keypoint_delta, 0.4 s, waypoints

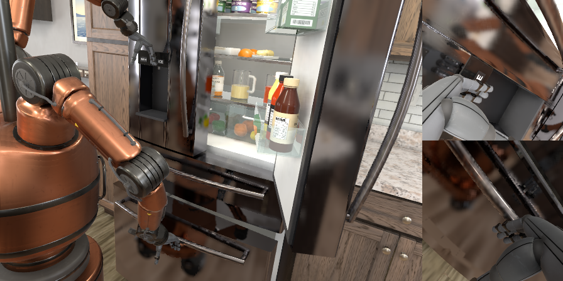R -109 749 865, 0 100 0, 52 0 86, 81, tips 13 -11 103, 18 89 104, 3 90 105, -11 90 102. L -251 89 1133, 0 100 0, -72 0 -70, 81, tips 13 10 103, 18 -89 104, 3 -89 105, -11 -90 102. Camera 1270, 3 32 95, 100 -8 0

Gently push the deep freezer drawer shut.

R515500526500500499500500499t500500500m500501500 L500500500
